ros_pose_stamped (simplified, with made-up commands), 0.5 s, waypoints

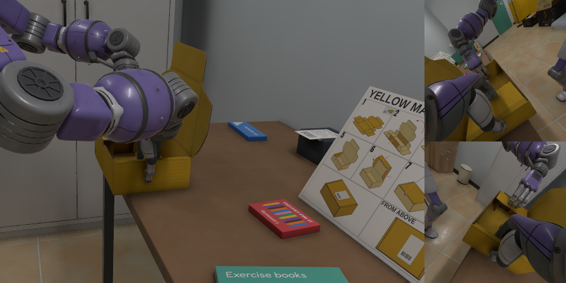R 457 -123 800, 1 0 -100, -2 100 0, 15, tips 16 35 122, 21 64 124, 4 65 124, -13 65 122. L 448 92 844, 1 -1 -100, 1 100 -1, 56, tips 15 -11 124, 21 -82 125, 4 -83 125, -12 -83 122. Base. Camera 233 -993 1172, 37 88 -31, 93 -36 8
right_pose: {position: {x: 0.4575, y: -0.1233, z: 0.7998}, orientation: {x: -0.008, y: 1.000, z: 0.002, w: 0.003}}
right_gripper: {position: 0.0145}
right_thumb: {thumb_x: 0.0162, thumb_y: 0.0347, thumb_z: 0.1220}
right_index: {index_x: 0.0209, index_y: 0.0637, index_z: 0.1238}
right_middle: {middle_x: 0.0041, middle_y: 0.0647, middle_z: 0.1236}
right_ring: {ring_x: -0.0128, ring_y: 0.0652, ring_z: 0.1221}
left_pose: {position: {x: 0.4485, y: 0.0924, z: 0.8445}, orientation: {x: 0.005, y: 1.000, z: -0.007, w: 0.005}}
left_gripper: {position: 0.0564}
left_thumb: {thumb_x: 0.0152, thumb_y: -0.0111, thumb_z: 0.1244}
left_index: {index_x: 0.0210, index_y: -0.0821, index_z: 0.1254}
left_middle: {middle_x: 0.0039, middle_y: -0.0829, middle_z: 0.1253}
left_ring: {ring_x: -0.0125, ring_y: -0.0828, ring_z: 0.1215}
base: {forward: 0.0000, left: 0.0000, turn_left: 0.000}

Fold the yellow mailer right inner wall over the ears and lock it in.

right_pose: {position: {x: 0.4565, y: -0.1278, z: 0.8045}, orientation: {x: -0.008, y: 1.000, z: 0.000, w: 0.001}}
right_gripper: {position: 0.0000}
right_thumb: {thumb_x: 0.0191, thumb_y: 0.0667, thumb_z: 0.1077}
right_index: {index_x: 0.0204, index_y: 0.0419, index_z: 0.1166}
right_middle: {middle_x: 0.0047, middle_y: 0.0535, middle_z: 0.1204}
right_ring: {ring_x: -0.0118, ring_y: 0.0582, ring_z: 0.1201}
left_pose: {position: {x: 0.4476, y: 0.0941, z: 0.8381}, orientation: {x: 0.005, y: 1.000, z: 0.001, w: 0.000}}
left_gripper: {position: 0.0591}
left_thumb: {thumb_x: 0.0153, thumb_y: -0.0111, thumb_z: 0.1244}
left_index: {index_x: 0.0210, index_y: -0.0822, index_z: 0.1256}
left_middle: {middle_x: 0.0031, middle_y: -0.0886, middle_z: 0.1269}
left_ring: {ring_x: -0.0125, ring_y: -0.0832, ring_z: 0.1215}
base: {forward: -0.0001, left: -0.0001, turn_left: 0.000}
